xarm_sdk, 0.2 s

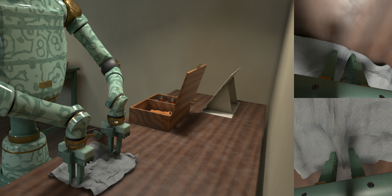R 395 -118 13, 0 -1 -100, 100 -1 0, 23. L 393 114 14, 0 -1 -100, 100 1 0, 23. Base. Camera 903 -681 516, -41 87 -28, 89 45 7
right.set_servo_cartesian([394.6, -117.7, 13.4, -179.9, 0.5, 89.2])
right.set_gripper_position(177)
left.set_servo_cartesian([392.8, 114.3, 13.7, 179.8, 0.6, 90.3])
left.set_gripper_position(180)
base.move(0.0, 0.0, 0.0)

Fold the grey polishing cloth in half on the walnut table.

right.set_servo_cartesian([393.6, -118.3, 11.0, -179.9, 0.5, 89.2])
right.set_gripper_position(131)
left.set_servo_cartesian([393.1, 114.3, 11.3, 179.9, 0.6, 90.3])
left.set_gripper_position(126)
